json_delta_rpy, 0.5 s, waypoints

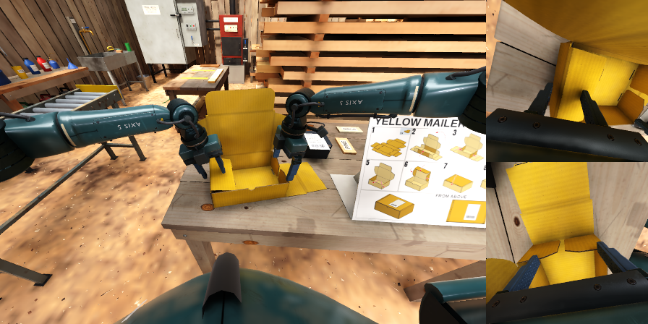R 500 -173 86, 0 6 -100, -99 -13 0, 106. L 493 57 79, 3 -24 -97, 9 -97 24, 52. Base. Camera 110 -6 449, 75 -6 -66, -9 -100 0

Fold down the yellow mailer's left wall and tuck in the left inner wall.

{"right": {"position": {"x": -5.3, "y": -1.9, "z": -9.9}, "rotation": {"roll": -0.4, "pitch": -0.9, "yaw": 0.0}, "grip": 0.97}, "left": {"position": {"x": 1.0, "y": 1.6, "z": -31.3}, "rotation": {"roll": 14.3, "pitch": -3.8, "yaw": 0.0}, "grip": 0.08}, "base": {"forward": 0.1, "left": 0.0, "turn_left": 0.0}}
